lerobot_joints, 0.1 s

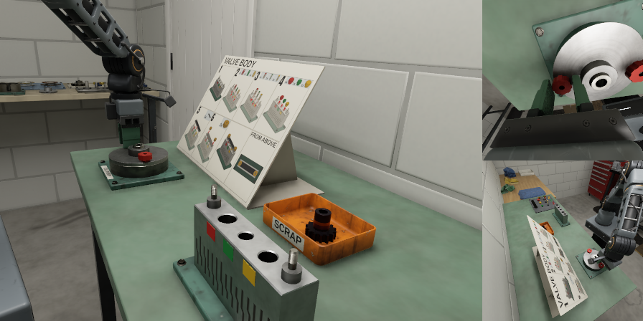R joints -35 32 94 0 55 -134, 461 279 65, 0 -1 -100, -19 -98 1, 33. Torso joints 467. Camera 154 -492 297, 62 72 -33, 77 -64 4
{"j1.pos": -34.9, "j2.pos": 31.6, "j3.pos": 93.9, "j4.pos": -0.4, "j5.pos": 54.8, "j6.pos": -133.7, "grip.pos": 35, "t1.pos": 466.8}

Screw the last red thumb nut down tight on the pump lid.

{"j1.pos": -34.8, "j2.pos": 31.4, "j3.pos": 94.3, "j4.pos": -0.4, "j5.pos": 54.5, "j6.pos": -148.2, "grip.pos": 24, "t1.pos": 466.8}
